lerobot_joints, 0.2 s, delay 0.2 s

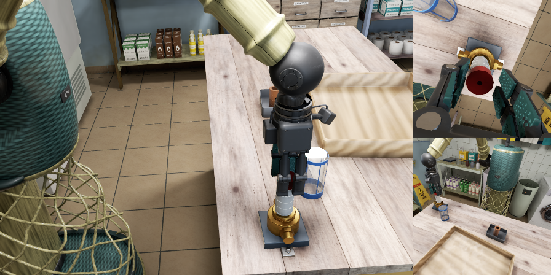R joints 143 -3 -13 98 14 -46 156, 769 -318 1018, 0 0 -100, 10 -99 0, 48. Torso joints 613. Camera 677 -892 1511, -9 82 -57, 100 7 -5
{"j1.pos": 142.9, "j2.pos": -2.6, "j3.pos": -13.1, "j4.pos": 98.3, "j5.pos": 13.5, "j6.pos": -46.4, "j7.pos": 155.7, "grip.pos": 43, "t1.pos": 613.1}

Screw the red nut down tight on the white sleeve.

{"j1.pos": 142.8, "j2.pos": -3.0, "j3.pos": -13.2, "j4.pos": 98.2, "j5.pos": 13.9, "j6.pos": -46.6, "j7.pos": 155.0, "grip.pos": 43, "t1.pos": 613.3}
